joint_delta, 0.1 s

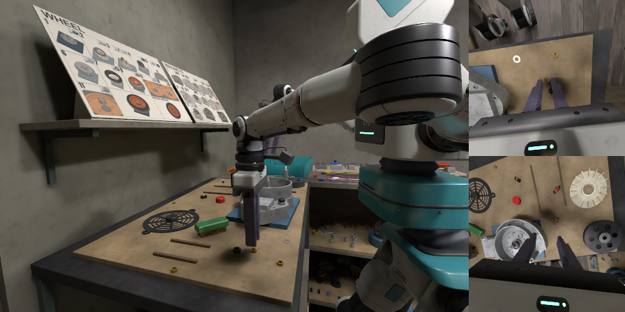R joints 125 61 -101 113 -74 91 -97, 433 -262 1061, 21 7 -98, -49 -86 -16, 54. L joints 104 44 -107 101 -81 81 46, 467 210 899, 0 0 -100, 16 99 0, 23. Torso joints 327. Base. Camera 413 709 1153, 18 -98 -11, -98 -18 -3

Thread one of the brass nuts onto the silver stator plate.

R505568511547455493278500 L501501500501499500498500 B500500500
